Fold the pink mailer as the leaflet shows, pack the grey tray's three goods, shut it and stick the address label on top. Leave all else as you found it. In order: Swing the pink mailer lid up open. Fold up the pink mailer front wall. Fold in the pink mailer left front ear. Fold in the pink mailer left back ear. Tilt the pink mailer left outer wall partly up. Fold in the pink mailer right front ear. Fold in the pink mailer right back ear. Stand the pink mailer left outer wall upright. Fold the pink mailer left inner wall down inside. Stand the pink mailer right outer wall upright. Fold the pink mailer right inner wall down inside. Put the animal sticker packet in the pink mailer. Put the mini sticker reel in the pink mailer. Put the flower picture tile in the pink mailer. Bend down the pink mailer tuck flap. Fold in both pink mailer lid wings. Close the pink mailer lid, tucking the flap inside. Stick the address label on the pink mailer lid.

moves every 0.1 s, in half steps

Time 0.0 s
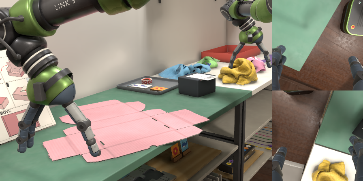C515 R612561560500600500404500528126t500425646i512574647m488574647e611498480 L460561384500600500596500472126t500575645i512426647m488426647e521475366

R501498498 L501498498
Lt500502499i500498499m500498499
L501498498t500510495i500490495m500490495
Lt500520488i500480489m500480489
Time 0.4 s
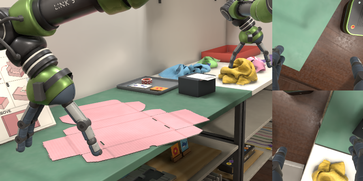C515 R612561560500600500404500528126t500425646i512574647m488574647e611498480 L460561384500600500596500472126t500581643i512421644m488421644e521474366

Lt500524484i500476485m500476485
Lt500518486i500481486m500481486
hold
Lt500504496
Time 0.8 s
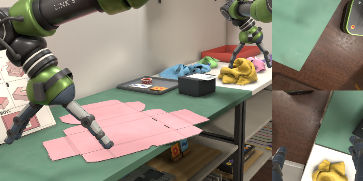C515 R612561560500600500404500528126t500425646i512574647m488574647e611498480 L460561384500600500596500472126t500602628i512399630m488399630e521474366

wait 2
Rt500498499i500503499m500503499
Rt500490495i500510495m500510495
Rt500480488i500520489m500520489
Rt500476483i500524484m500524484
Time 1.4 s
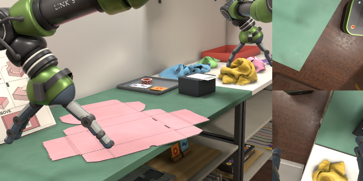C515 R612561560500600500404500528126t500411638i512587640m488587640e611498480 L460561384500600500596500472126t500603627i512399630m488399630e521474366

Rt500481486i500519486m500519486
Ri500511491m500511491
hold
hold
hold
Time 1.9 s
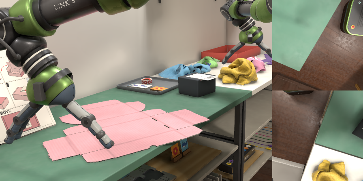C515 R612561560500600500404500528126t500397627i512601629m488601629e611498480 L460561384500600500596500472126t500603627i512399630m488399630e521474366

B500496495
B500484482
B500469466
B500458453
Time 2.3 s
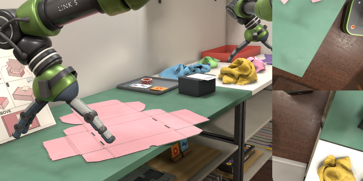C515 R621560563501600501406500533126t500397627i512601629m488601629e617498486 L460562396500600501594500467126t500603627i512399630m488399630e521474377

B499452446
B499452446
B499459454
B500472468
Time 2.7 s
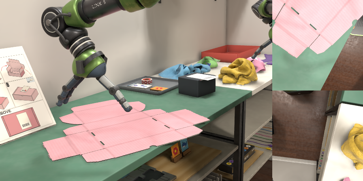C515 R655563584500600499412500547126t500397627i512601629m488601629e637498504 L470561442500600499588500453126t500603627i512399630m488399630e526475410

B500487485
hold
hold
hold
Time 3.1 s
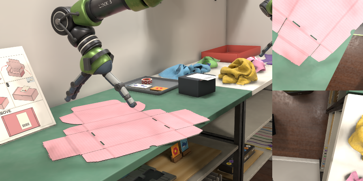C515 R659561583500600500413500549126t500397627i512601629m488601629e641498505 L472561446500600500587500451126t500603627i512399630m488399630e527474415

hold
hold
hold
hold
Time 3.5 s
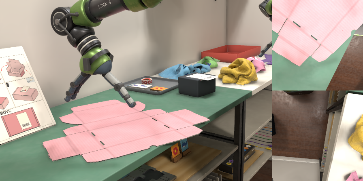C515 R660562584500600499413500549126t500397627i512601629m488601629e641498506 L472561448500600500587500451126t500603627i512399630m488399630e527474416

hold
hold
hold
hold
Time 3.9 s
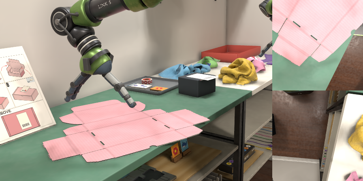C515 R659561583500600500413500549126t500397627i512601629m488601629e641498506 L472561447500600500587500451126t500603627i512399630m488399630e527474416

hold
hold
R464494474506490507500t500509506i500491505m500491505 L496506518518512504500t500492506i500509505m500509505
R423490450511478511500t500513509i500487508m500487508 L488512534535526507500t500487509i500513508m500513508
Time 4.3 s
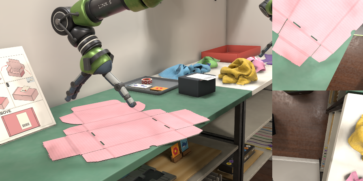C515 R659561584499600500412499548126t500399628i512599631m488599631e641498505 L472561448500600501587501450126t500601628i512401631m488401631e527475416

R390486428517468516500i500487508m500487508 L482516548548536510500t500487509i500513509m500513509
R380484422517466518500t500510506i500488508m500488508 L481512553555542510500t500490507i500512508m500512508
R380484422518466520500t500511507i500488508m500488508 L481506559557546514500t500488508i500513508m500513508
R380486424516466523500t500512508i500489507m500489507 L481500561559550517500t500488508i500513508m500513508
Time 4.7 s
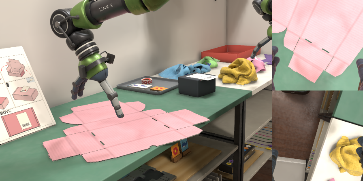C515 R640559572490599508406488531126t500413638i512584641m488584641e639502487 L469564457498595530574521436126t500586639i512417641m488417641e529477414

R379486427514466523500t500510507i500489506m500489506 L481496561558556524500t500488506i500512505m500512505
R378486425514466523500t500510505i500489504m500489504 L483492559557558528500t500488504i500511503m500511503
R378486425513466525500t500512503i500490502m500490502 L485486552557562534500t500489502i500510501m500510501
R380486424513466525500t500512501i500488501m500488501 L485482545554564537500t500487501i500512500m500512500
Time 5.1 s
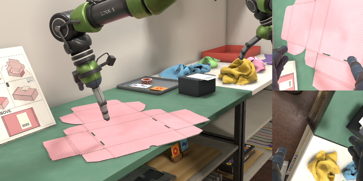C515 R620557561476596513404475512126t500427645i512570647m488570647e642502473 L466563468500581559546552428121t500571646i512432647m488432647e530479411

R380486424511466526500t500511500i500495500m500495500 L485478537551564542500t500488500i500512500m500512500
R378486425509468527500t500504500i500496500m500496500 L487476528547564545500t500489500i500511500m500511500
R379486427508468529500i500500499m500500499 L487476522543564551500t500489500i500512500m500512500
R379488427506470529500t500505501i500495501m500495501 L487478514536564557500t500496500i500501500m500501500
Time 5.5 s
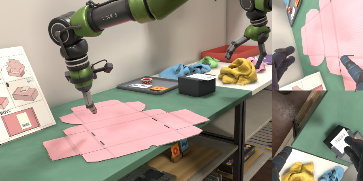C515 R600555549461591513408461492110t500436646i512563647m488563647e648500465 L463559474507563578505577437093t500556646i512446647m488446647e532482408

R379488429506468529500t500502500i500498500m500498500 L487482506529564563500t500493500i500505500m500505500
R379488429505468528500t500505501i500496501m500496501 L485482498524562566500t500498500
R378488429503470528500t500499499i500500499m500500499 L483488490519560570500t500496500
R377488427501470529500t500504500i500497500m500497500 L479492485513556571500t500494500i500505500m500505500
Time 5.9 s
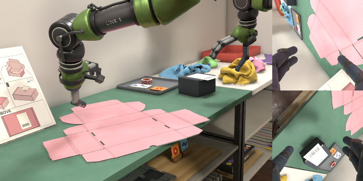C515 R580553537446584508418449476103t500440646i512560647m488560647e653500464 L461556475515555582458579456084t500551646i512450647m488450647e535485404

R377488427500470529500t500498499i500501499m500501499 L472494479508552575500t500484499i500511500m500511500
R378488429498470530500i500501500m500501500 L468496471500550577500t500498500i500502500m500502500
R378488429496472530500 L460498465495546580500t500504500i500498500m500498500
R378488429496472530500t500499500 L459500461492542577500
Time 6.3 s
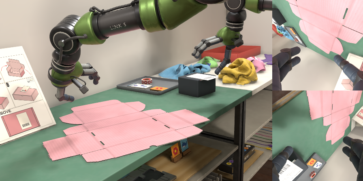C515 R560551526433574498431437464105t500438646i512561647m488561647e654500468 L455555471515559579419553475073t500545646i512455647m488455647e539488401

R376488430493472529500 L467500470492528556500
R378488429493472529500 L480500480494514533500
R376488432491472529500
R383488434491474527500
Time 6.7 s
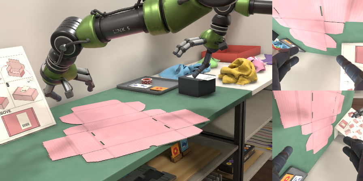C515 R540549514424563484448426457106t500438646i512561647m488561647e649501474 L451556467509565575406531485078t500549646i512453647m488453647e540489400

R415490452493480520500
R452494474
hold
hold
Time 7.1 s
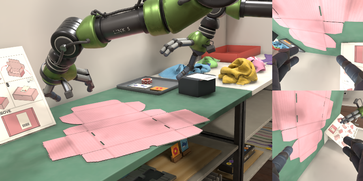C515 R529548508420555476459421455106t500438646i512561647m488561647e645502477 L450556467509565575406530485078t500549646i512453647m488453647e541489399

hold
hold
hold
L502498499
L504496499
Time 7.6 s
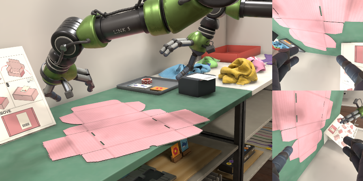C515 R528548508420555476459421455106t500438646i512561647m488561647e644502477 L450556467509565575406530485078t500549646i512453647m488453647e540489399

hold
hold
hold
hold
R502502499 L502502499
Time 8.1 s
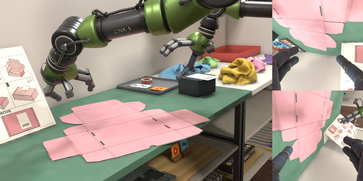C515 R528548508420555476459421455106t500438646i512561647m488561647e644502477 L451556467509565575406530484078t500549646i512453647m488453647e541489399

R502514499e496516501 L502514499e496512501
R502530499e496532501 L502530499e496530501
R502548499e496548501 L504548499e494544502
R502560499e496554501 L502560499e492548502
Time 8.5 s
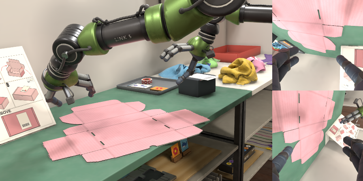C515 R529553508420555476459421455106t500438646i512561647m488561647e644506477 L451561467509565575406530485078t500549646i512453647m488453647e541493399

R502562499e496554501 L502562499e492550502
R502558499e498554501 L502558499e494550502
R502552499e498554501 L502552499e496552501
R502554499e496554501 L502552499e496552501
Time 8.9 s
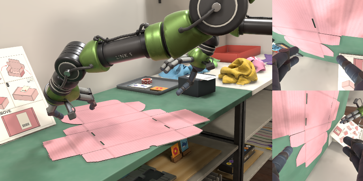C515 R528563508420555476459421455106t500438646i512561647m488561647e644514477 L451571467509565575406530485078t500549646i512453647m488453647e540501400

R502552499e496556501 L502550499e496552501
R502552499e496556501 L502550499e496554501
R502546499e498556501 L502544499e500556500
R502532499e498546501 L502532499e502548499
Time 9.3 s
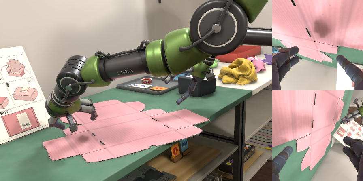C515 R528571508420555476459421455106t500438646i512561647m488561647e644523477 L451579467509565575406530485078t500549646i512453647m488453647e540510400

hold
hold
hold
hold
R493488506500502500500 L492486510500502500500
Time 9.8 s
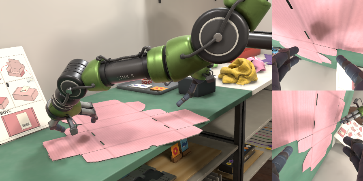C515 R529572508420555476459421455106t500438646i512561647m488561647e644527477 L451580467509565575406530484078t500549646i512453647m488453647e541514399

R485476512500504500500 L482476519500504500500
R483478515 L479478522
R487494512 L484496519500504500500
R494526508 L490526511
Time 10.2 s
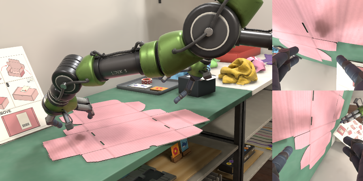C515 R526570510420555477458421456106t500438646i512561647m488561647e642527478 L448578470510565575406530486078t500549646i512453647m488453647e537511401

R501550502 L501550504
R508548490 L518548497
R513532480 L537532492500498500500
R519514485500494500500 L552512484500492500500
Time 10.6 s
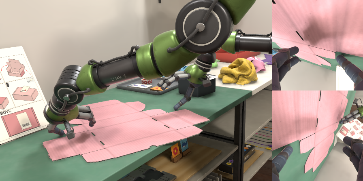C515 R526576509420555477458421456105t500438646i512561647m488561647e642527478 L449585470511565575406530487079t500549646i512453647m488453647e535510402

R522504498500486500500 L561504473500484500500
R524502514500478500500 L567504463499478498500
R523502525499476498500t500497499 L568504459499476498500
R520500528499476498500t500496499 L568504459499476498500
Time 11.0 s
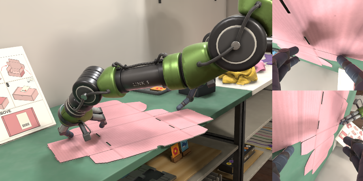C515 R530577510422555470462421452103t500441646i512561647m488561647e643527478 L458585466503565576407530478079t500549646i512453647m488453647e550519397

R519500526500476500500 L568504461501476498500
R519500524500476500500t500495499 L568504461501476498500
R518500522500476500500t500495499 L571504462501474498500
R516500523500476500500t500494499 L571504462499474496500
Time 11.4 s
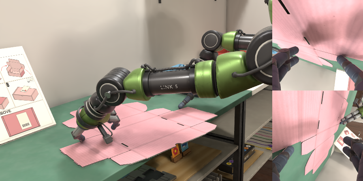C515 R533577513427555460469421447103t500441646i512561647m488561647e640527479 L468585460492565576411529466079t500549646i512453647m488453647e566524391

R514500521500476500500t500493499 L571504464499474496500
R513502519500476500500t500493498 L568504467499476498500
R511502518500478500500 L565504470501478498500
R510502516500480500500 L559504472501480498500
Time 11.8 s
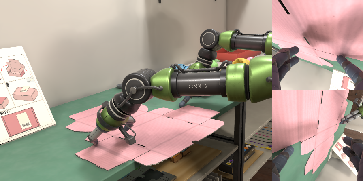C515 R535577516433555450476421444104t500440646i512561647m488561647e636527482 L478585455482565574416529454079t500549646i512453647m488453647e580527386

R510502514500482500500t500492498 L555504475501482496500t500499499
R507500512500482500500 L552504478499482496500
R505496511498486501500t500488498i500504500m500504500 L545498482499484498500
R497472513489496507500t500478496i500512500m500512500 L530470488499488498500
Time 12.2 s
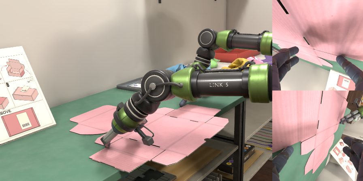C515 R536577518438555444482421442105t500439646i512562647m488562647e633526484 L486585451476565572421530446078t500548645i512453647m488453647e589527381

R486448516477510516500t500479497i500509501m500509501 L520442497499492498500
R477444531460524527500t500481496i500508500m500508500 L543444505496492501500t500501501
R471452547446534537500t500488496 L582466511493490504500
R464468559441538541500t500502501 L620492514490486509500
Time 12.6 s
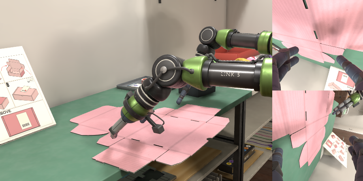C515 R532569522428537441488410459126t500416642i512573647m488573647e632526487 L492578451472567569424529442079t500549645i512453647m488453647e594526378

R453482564444538540500t500508503 L637500515489484511500
R428498563460528529500 L644504513487484512500
R407510556t500505502 L644506513487484512500
R419510538 L642506514488484509500
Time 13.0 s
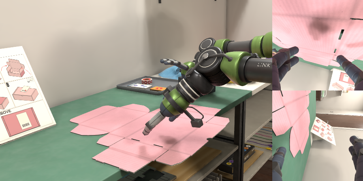C515 R522567533414508449501401484126t500424645i512574647m488574647e625524496 L515579453462570561428519433079t500549646i512453647m488453647e600523364

L639506515488484509500
R483502505 L632506512488484509500
L620512509490486509500
L586534504493490506500
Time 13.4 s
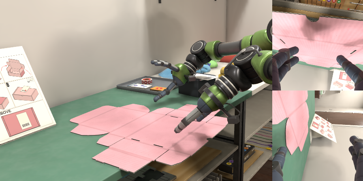C515 R516568535414507450501401485126t500425646i512574647m488574647e621523500 L536580455453571552434511426079t500549646i512453647m488453647e591523356

L547558504
L517568502
R500500500 L505560503
L502538499
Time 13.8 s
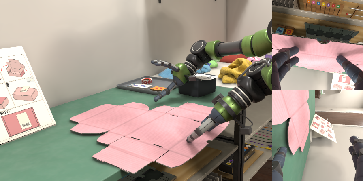C515 R516568535414507450501401485126t500425646i512574647m488574647e621523500 L541589456450571550436508424079t500549646i512453647m488453647e587524359

hold
hold
hold
hold
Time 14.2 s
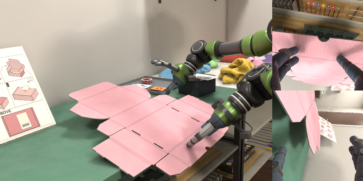C515 R516568535414507450501401485126t500425646i512574647m488574647e621523500 L541591456451571550436509424079t500549646i512453647m488453647e587524360

L499502498500500500500
hold
R501498498
hold
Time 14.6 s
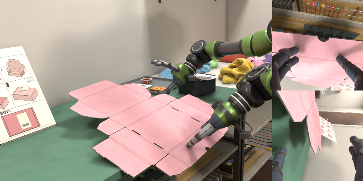C515 R516568535414507450501401485126t500425646i512574647m488574647e621523500 L541591456451571550436508424078t500549646i512453647m488453647e587524360

hold
R478506464
R456514435500502500500
R442516414500504500500 Lt500501499
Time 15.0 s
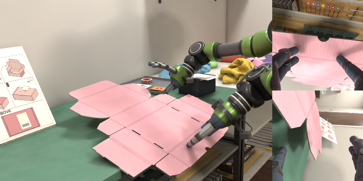C515 R512569530414507450501401485126t500425646i512574647m488574647e620523498 L541592456451571550436508424078t500549646i512453647m488453647e587524360

R446512415501504502500
R465504431502494506500
R484494448503482512500 L499496498
R501482467505472517500 L492474494500504500500
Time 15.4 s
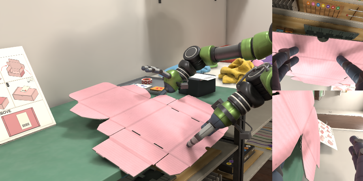C515 R506570519416505447505401484126t500425646i512574647m488574647e619523495 L541591456451571550436508424078t500549645i512453647m488453647e587524360

R511472478505468519500 L484452494500508500500
R511476487504474514500 L473442514t500501501
L464446536t500500501
L456462561
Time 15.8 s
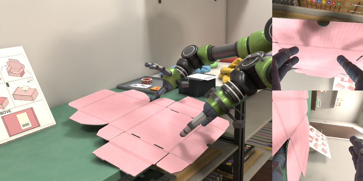C515 R507566516423500436514402483126t500425646i512574647m488574647e617522498 L537583459453572551433509426079t500550645i512453647m488453647e589523359

L451478573
R502498499 L446490579
L449500574
L463514554
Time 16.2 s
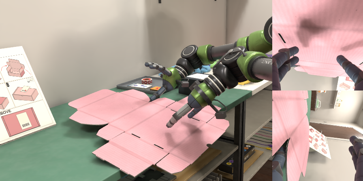C515 R507566517423500436514402483126t500425646i512574647m488574647e617522498 L528582471453572551433508426079t500549646i512453647m488453647e588526371

L479530528
L492538510
L498538501
L501528498
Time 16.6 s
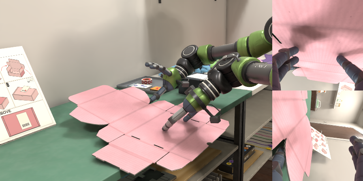C515 R508566516423500436514402483126t500423645i512574647m488574647e617522498 L526586474451571551433508426079t500549645i512453647m488453647e587526377

Rt500501500
Li500499500
Rt500503501
Rt500505502
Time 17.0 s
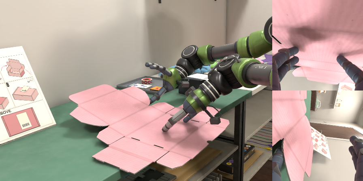C515 R508567516423500436514402484126t500422644i512574647m488574647e616522498 L526586474451571551433508426079t500549645i512453646m488453647e587526377

hold
R505490497501494504500t500506502
R512478491500480508500 Li500498501
R517466485500468515500t500506503
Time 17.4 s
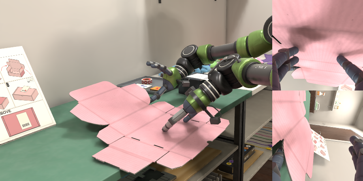C515 R509565516427498432517403484126t500424644i512574647m488574647e616522499 L526586474451570551433508426079t500549645i512453646m488453647e587527377

R520460482498462517500
R525456477498458517500 Lt500499501
R533450468498454517500
R542448458499462513500t500507503
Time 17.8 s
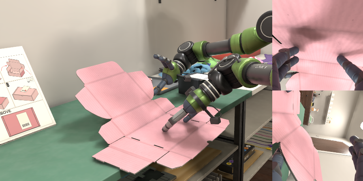C515 R513558512445492417529405490126t500423645i512574647m488574647e612520503 L526586474451571551433508426079t500550646i512453647m488453647e587527377

R553450449500478506500t500508503 Li500497500
R561458440501494502500t500508503 Lt500498500
R568468436500504500500 Li500497500
R568484436499510498500 L503514497
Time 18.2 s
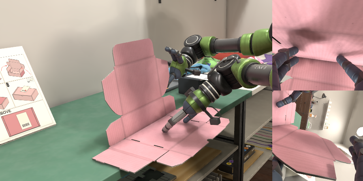C515 R523552504448492415531405490126t500426646i512574647m488574647e620523496 L526587474451571551433508426079t500549645i512452646m488453647e587527377

R566500439499514498500
R554518446502512493500t500504502 Li500497501
R535534453505506486500
R513544463506498478500t500501501
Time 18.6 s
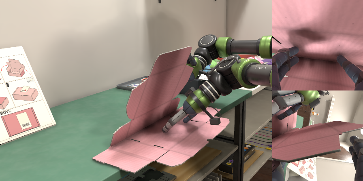C515 R531555495443497418526404486126t500431648i512574647m488574647e632526485 L526587474452571552433508426079t500549645i512453647m488453647e587527377

R495550474506496469500t500499500
R493530488503496479500t500496499
R500496500498500499500t500495498 Li500496500
R504466515494502516500t500494497
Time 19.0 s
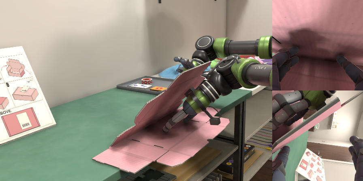C515 R530558493444502417518403485126t500429648i512574647m488574647e632526485 L526587474452571552433508426079t500549645i512453647m488453647e587527377

R497454528494502522500t500493497
R478458543495500520500t500495498
R455470556497498513500t500497498 Li500496500
R439492566500500508500t500509500i500492500m500492500
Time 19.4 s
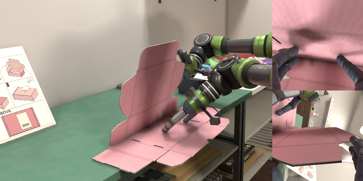C515 R526552500444494417528405487126t500424645i512574647m488574647e629526488 L526587474452571552433508426079t500549645i512453647m488453647e587527377

R435518573502504501500t500513500i500488500m500488500
R448536570505512497500t500513500i500489499m500489499
R468542560508522490500t500512500i500490499m500490499
R488538549508530485500t500503501i500499500m500499500 Lt500499501
